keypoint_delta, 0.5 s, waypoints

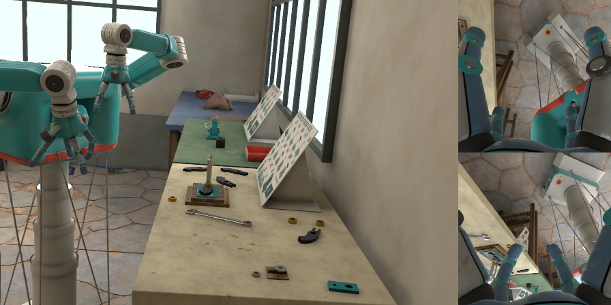R -362 343 1239, 8 96 27, -52 -19 83, 118, tips 0 -98 106, 99 0 106, 0 33 123, -33 0 124. L -323 254 1523, 0 100 0, -55 0 -83, 126, tips 0 73 123, 73 0 123, 0 -73 123, -73 0 123. Base. Camera 549, 2 23 97, 100 -8 0

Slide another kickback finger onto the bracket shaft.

R501500501501500495495500501t500500500i501500499m500500501r500500500 L540530540496500531504500469t500486500i485500500m500515500r515500500 B499500497
